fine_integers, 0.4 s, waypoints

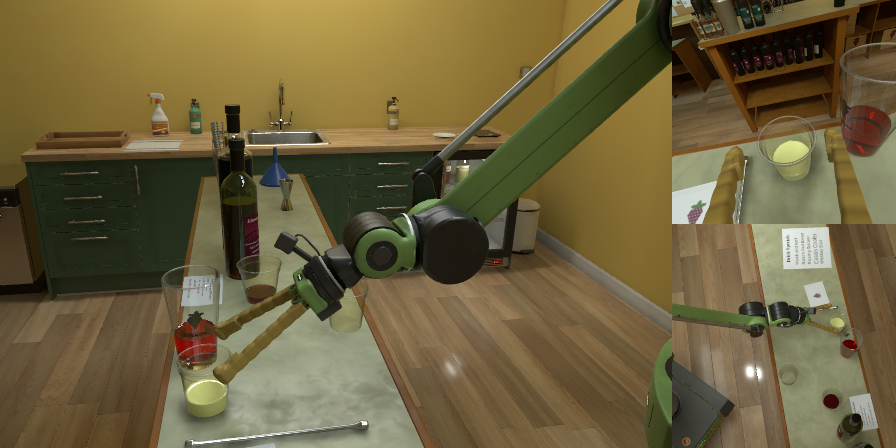R 659 641 90, 56 61 -56, 73 -69 -1, 96. Camera 160 1094 515, 53 -78 -34, -82 -57 1
65865,64150,9023,-22826,-9803,-12053,9600

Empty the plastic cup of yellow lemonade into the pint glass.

67405,65574,6932,-22286,-9535,-12762,9600
